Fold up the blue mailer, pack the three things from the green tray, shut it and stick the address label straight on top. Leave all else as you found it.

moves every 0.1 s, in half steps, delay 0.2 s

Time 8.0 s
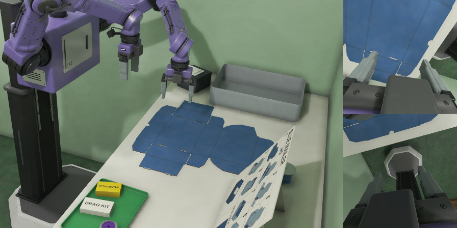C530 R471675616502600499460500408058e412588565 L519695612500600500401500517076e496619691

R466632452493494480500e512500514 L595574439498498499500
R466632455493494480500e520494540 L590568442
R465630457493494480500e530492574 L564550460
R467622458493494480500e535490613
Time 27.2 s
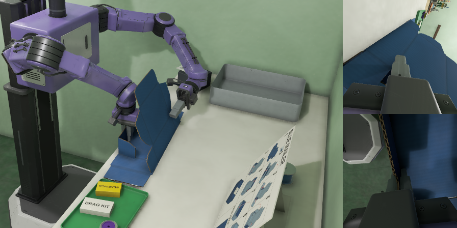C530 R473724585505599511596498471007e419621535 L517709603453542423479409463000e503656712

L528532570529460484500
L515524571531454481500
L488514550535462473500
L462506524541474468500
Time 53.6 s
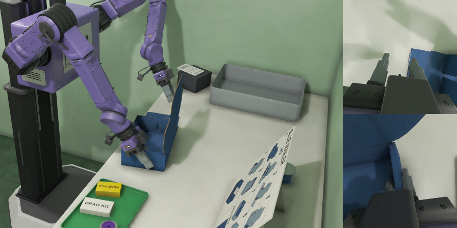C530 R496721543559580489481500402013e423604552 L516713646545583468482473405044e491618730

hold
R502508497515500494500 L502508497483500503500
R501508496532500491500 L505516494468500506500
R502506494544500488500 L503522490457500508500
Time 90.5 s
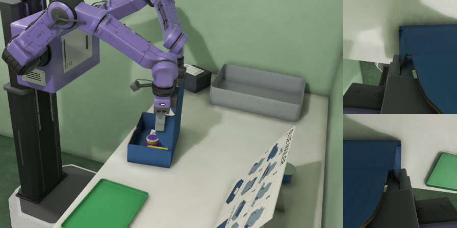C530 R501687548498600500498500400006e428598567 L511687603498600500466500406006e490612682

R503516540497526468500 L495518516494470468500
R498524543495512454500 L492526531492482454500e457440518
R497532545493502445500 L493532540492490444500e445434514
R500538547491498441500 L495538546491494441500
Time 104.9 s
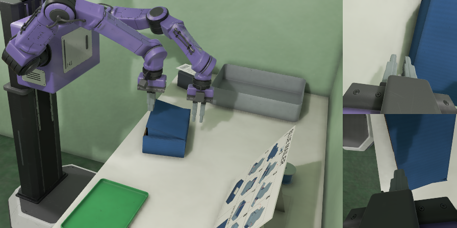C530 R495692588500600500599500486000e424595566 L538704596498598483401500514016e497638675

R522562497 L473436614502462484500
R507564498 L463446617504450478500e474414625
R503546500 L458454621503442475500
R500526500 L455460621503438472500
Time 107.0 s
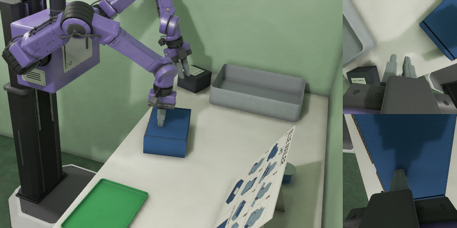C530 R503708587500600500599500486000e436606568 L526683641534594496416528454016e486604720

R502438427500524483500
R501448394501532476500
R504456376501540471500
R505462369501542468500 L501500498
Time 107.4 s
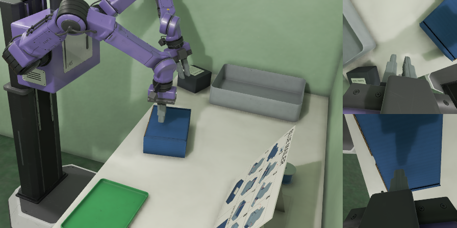C530 R503700582504600500598496481000e431602565 L526683641534594496416528454016e486604720

R506466375503540470500
R503474408501528478500
R501486448501516488500
hold
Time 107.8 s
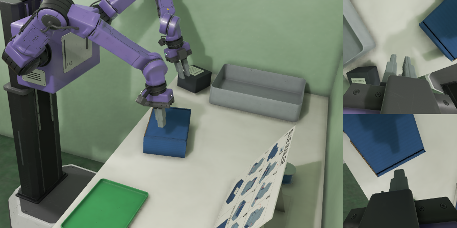C530 R504694562521598498589480459000e420597558 L526683641534594496416528454016e486604720

R501500496498502499500
hold
hold
hold
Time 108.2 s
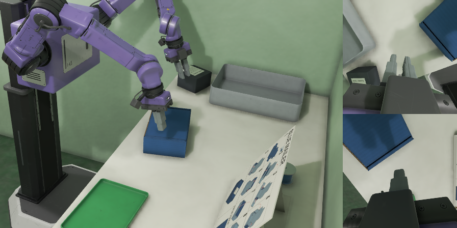C530 R504692555526597497585476453000e417596556 L526683641534594496416528454016e486604720

hold
L500506500497498500500
L502514501494494501500
L503526500489488502500e497498500
L506536502483484503500e492490497
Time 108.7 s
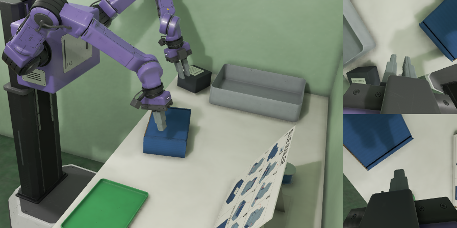C530 R504692555526597496585475453000e418596556 L526683641534594495416528454016e486604720

L508546503479478502500e488484496
L510552507473474503500e485480494
L512556514468470503500e482476494
L515558521462466504500e478474493
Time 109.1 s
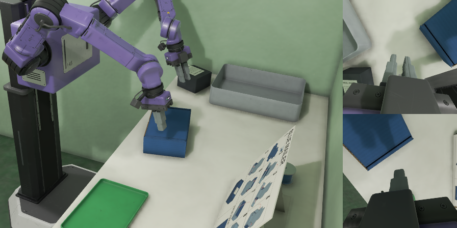C530 R504692555526597496585475453000e418596556 L527689641533594490421522443016e485603719

L516554529458464506500e475472494
L517546537455462507500e472470494
L518536546451460509500e468468496
L516524552448458509500e466468495
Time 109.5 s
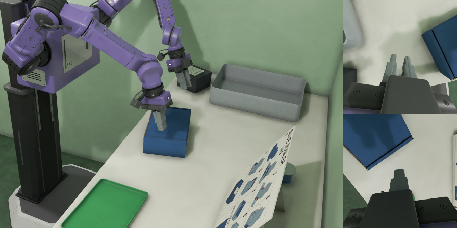C530 R504692555526597496585476453000e418596556 L529699644534591477433506426016e481598718

L514512558446458510500e464470495
L512498561444460511500e462470497
L508486563446462512500e462470497
L505474564448464514500e464472498
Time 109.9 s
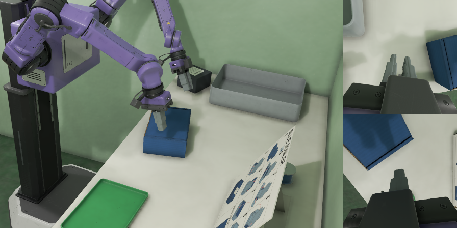C530 R504692555526597496585476453000e418596556 L532703651536585462449484415016e477595718

L505466561450466510500e465474497
L501462556453470510500e468478496
L499462549458474509500e471482499
L499464542465478507500e476486499
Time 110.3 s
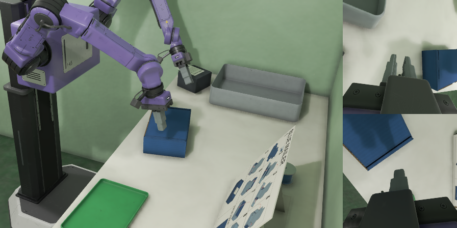C530 R504692555526597496585476453000e418596556 L533699663540573445471453417016e470589717

L498470533474482505500e481488499
L501478523480488503500e488492499
hold
L499494504
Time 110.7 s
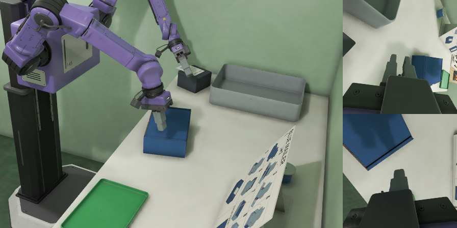C530 R504692555526597496585476453000e418596556 L533694669544564437483437424016e467587717

hold
hold
hold
L485496546488484506514e489492484
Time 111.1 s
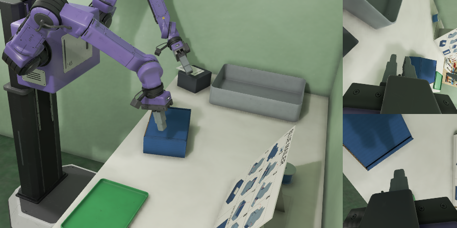C530 R504692555526597496585476453000e418596556 L533692671546561435485434427016e466587717

L472492591477470511500e483486470
L459490629468458516500e486486462
L455492641465456517500e499494467
L455500641465456517500e522508477
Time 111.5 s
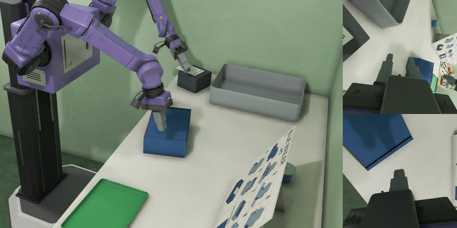C530 R504692555526597496585476453000e418596556 L531692679549559436494428430030e464586715

L458510638465456517500e544522485
L460520635468456516500e562536496
L461528630468458516500e565544520
L462532626469458515500e552544554
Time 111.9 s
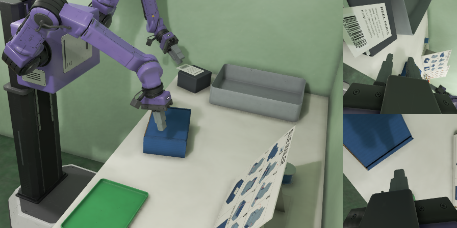C530 R504692555526597496585475453000e417596556 L523692704561551439520416449030e469587711

L463534617472462514500
R499498502 L473526584480472510500
L483516547
hold
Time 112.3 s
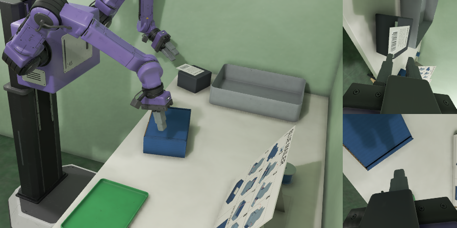C530 R504692555526597496585475453000e418596556 L518696721568547444534412467030e475593717

hold
hold
hold
L519524491500506500500
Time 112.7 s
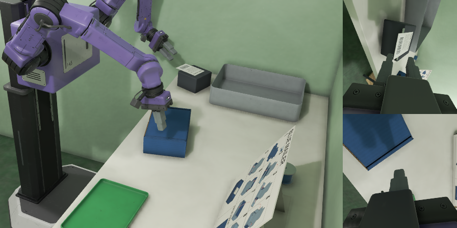C530 R504692555526597496585476453000e417596556 L517698725570547446537412471030e476595722

L537544483500510500500
L549548474500512500500
L549536471
L540518470
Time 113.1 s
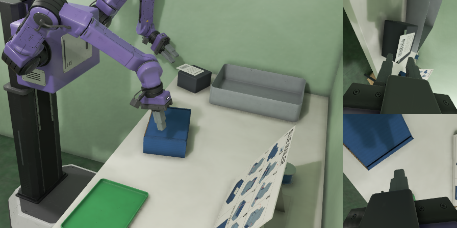C530 R504692555526597496585475453000e417596556 L520702723568547444536412470030e478597723

L531508471
L521502481
L513502490
L505500496
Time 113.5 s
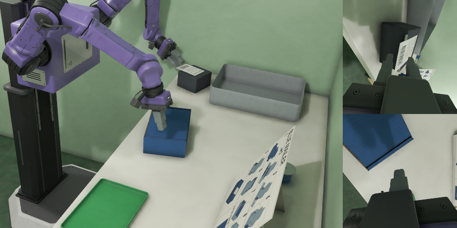C530 R504692555526597496585475453000e417596556 L527705719567547442535412469030e482601723

hold
hold
hold
L500496500500500500470
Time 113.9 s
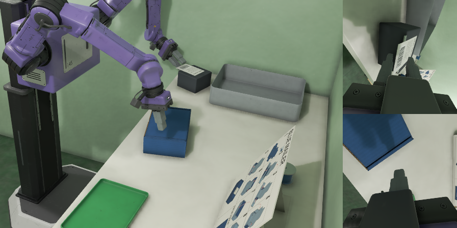C530 R504692555526597496585475453000e417596556 L528705718567547442535412469030e483601721

L501494498
L501490498
L501492498
L500500500
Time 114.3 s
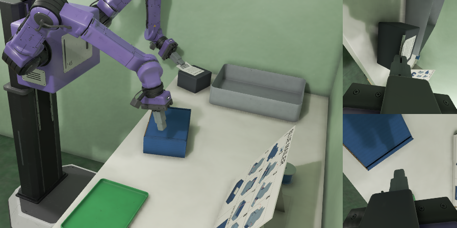C530 R504692555526597496585475453000e417596556 L528704718567546442535411470001e482601721

L499498502
L491484508
L480466517
L468446526
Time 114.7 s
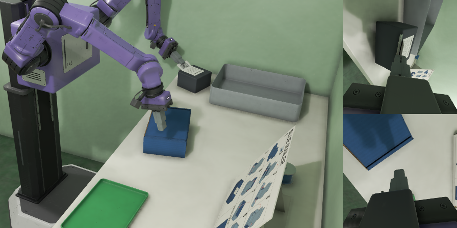C530 R504692555526597496585476453000e417596556 L528703718567546442535411469000e481599720

L464430528
L468414523500502497500
L481404509500504490500e456456448
L524414468499508477500e472470447
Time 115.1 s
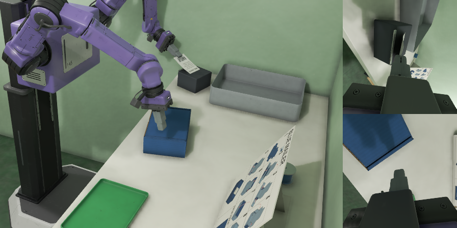C530 R504692555526597496585475453000e418596556 L523693722567547442535412469000e475593717

L569434424499510464500
L602454386499514454500
L614462370498514449500
L610466358496512448500
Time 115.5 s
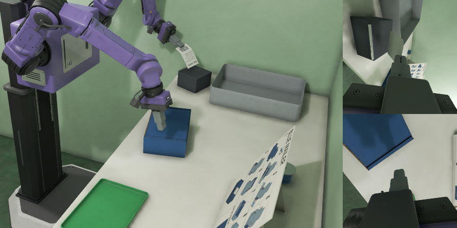C530 R504692555526597496585475453000e417596556 L530681713570536439519407468000e472589709

L602466349494508451500
L589466339490504453500
L577468333486502455500
L560470328483498460500
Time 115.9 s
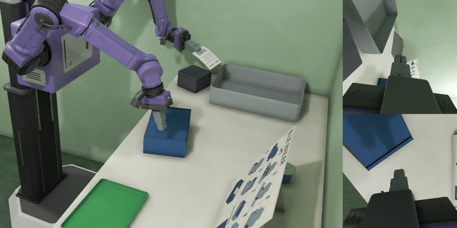C530 R504692555526597496585475453000e418596556 L547676690574514434491405470000e476592707

L548472324479494465500
R500500500 L532476322475488469500e543544445
L517480319475484474500e540548430
L499488320473478483500e533548418
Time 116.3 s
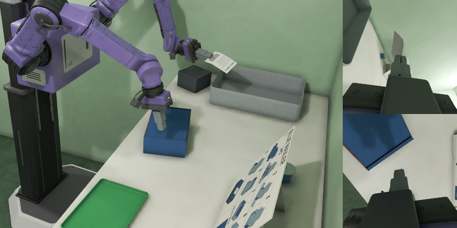C530 R504692555526597496585475453000e418596556 L556671662575491435471406480000e483598701

L481494321472474491500
L460504329470468503500
L443514336472464514500
L421526347476462529500
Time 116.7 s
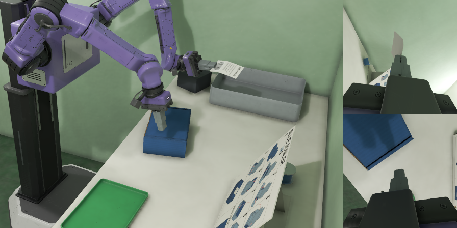C530 R504692555526597496585475453000e418596556 L554669633582476448466406490000e487605688

L404534357482462541500
L384540372488464553500
L368542385495468561500
L358544400502474568500
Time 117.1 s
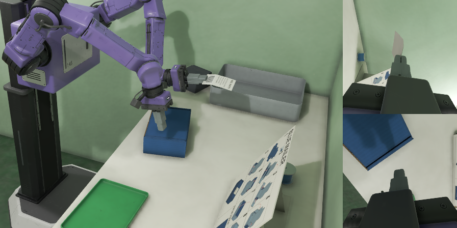C530 R504692555526597496585476453000e418596556 L542673612593485467482402496000e487610677

L351542412505478571500
L348540420507482575500e496534462
L354538429509484572500e499542462
L392526450506490552500
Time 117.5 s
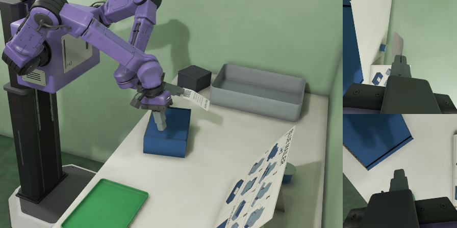C530 R504692555526597496585475453000e418596556 L520680596596520482519402496000e485614668

L442514474505496531500
L480506493
hold
hold
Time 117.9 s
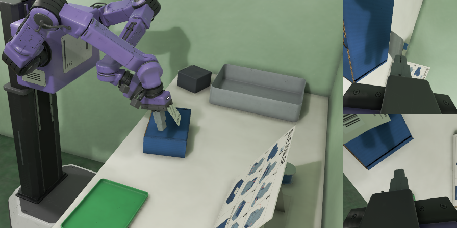C530 R504692555526597496585475453000e417596556 L503684588588547489547412493000e484620663

hold
L500526500
L500550500
L497562500
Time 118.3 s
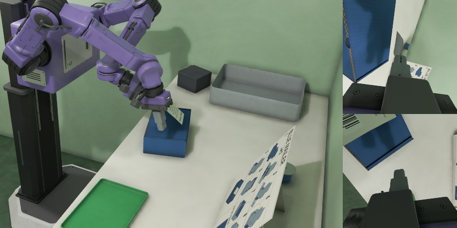C530 R504692555526597496585475453000e417596556 L503685588587547489547412494000e485620663

R505502506500498500500 L493558500
R526506539495488494500 L489548502
R549512579490476487500 L483542503
R568516610485466484500 L485540504
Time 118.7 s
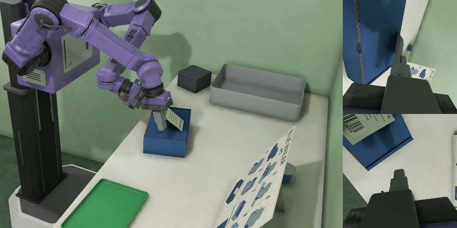C530 R505692556526596496586475455000e418596557 L502694588587547489547412494000e485625660

R576518626483460483500 L486540505
R578520627484458481500 L488540503
R572524621486460482500 L489538502
R546544589491472486500 L491528498
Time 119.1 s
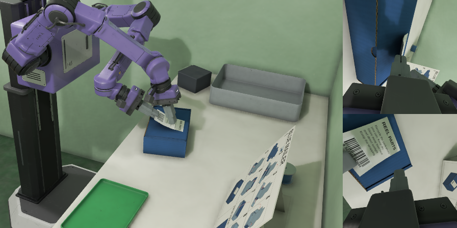C530 R517695575536593494590464475000e427598568 L500701589587547489547412494000e484629657

R519564551
R497566520498494496500
R492552504
R494534501 L498502499500500500500
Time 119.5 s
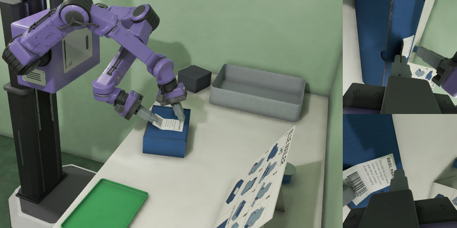C530 R522703586542591494590458488000e435602576 L499704589588547489547412494000e483631656

R498522499
R500514500
L500500500
hold
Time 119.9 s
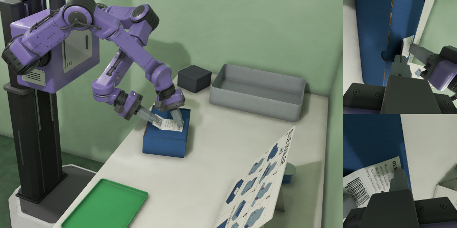C530 R522707586543590494590457488000e436603577 L499704589588547489546412494000e483631656

hold
L500490500500500500528
L497480500
L476478502499500504500
L455482507501500508500
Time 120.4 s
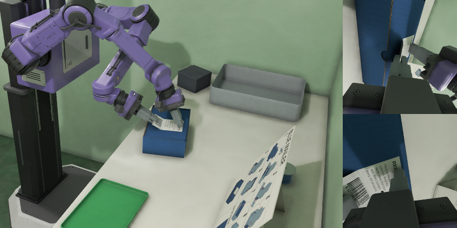C530 R522707586543590494590457488000e436602577 L499703589588546489546411494027e483630656

L444484511502500514500
L445484524503500517500
L468478553502500524500
L494472585505500531500
